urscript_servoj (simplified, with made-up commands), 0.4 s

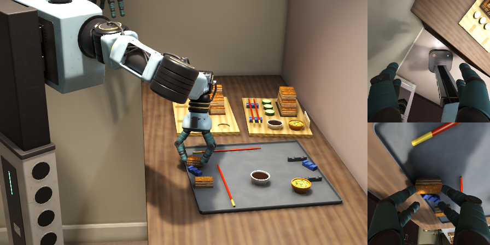R joints 96 98 -124 135 69 -91 93, 234 -395 38, -27 -22 -94, 61 -79 1, 45, tips 19 -30 131, 19 31 131, -19 26 130, -19 -26 130. L joints 149 59 -118 121 -54 97 -33, 349 218 336, 0 0 -100, 0 -100 0, 112, tips 19 66 131, 19 -66 131, -19 -66 131, -19 66 131. Torso joints 733. Base. Camera -676 -1403 789, 59 69 -43, 76 -65 2
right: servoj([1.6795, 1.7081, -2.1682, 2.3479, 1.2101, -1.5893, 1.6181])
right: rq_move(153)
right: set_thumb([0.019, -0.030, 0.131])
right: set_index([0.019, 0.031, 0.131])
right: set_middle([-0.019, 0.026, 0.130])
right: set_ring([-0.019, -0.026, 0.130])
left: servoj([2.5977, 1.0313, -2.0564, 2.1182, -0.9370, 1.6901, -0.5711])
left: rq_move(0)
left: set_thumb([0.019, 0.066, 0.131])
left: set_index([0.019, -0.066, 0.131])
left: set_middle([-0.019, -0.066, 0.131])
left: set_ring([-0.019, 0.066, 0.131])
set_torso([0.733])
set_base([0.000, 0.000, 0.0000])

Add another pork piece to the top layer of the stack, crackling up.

right: servoj([1.6936, 1.7243, -2.1401, 2.3652, 1.2319, -1.6262, 1.6101])
right: rq_move(189)
right: set_thumb([0.019, -0.024, 0.131])
right: set_index([0.019, 0.021, 0.129])
right: set_middle([-0.019, 0.021, 0.130])
right: set_ring([-0.019, -0.021, 0.130])
